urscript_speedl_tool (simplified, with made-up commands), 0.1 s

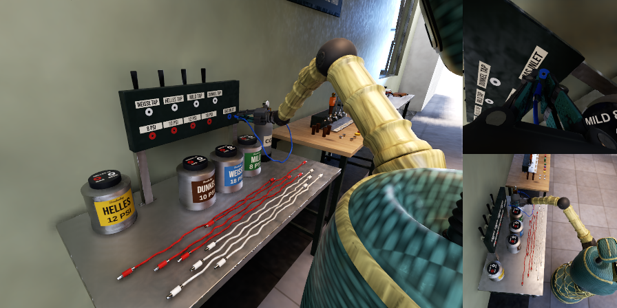R 55 298 1245, -89 7 44, 17 97 20, 14. Base. Camera 638, 0 39 92, 100 0 0

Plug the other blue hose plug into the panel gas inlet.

speedl(in_tool([0.001, -0.009, 0.001, 0.00, 0.00, 0.00]), a=5)
rq_move(255)
set_base([0.000, 0.000, 0.00])
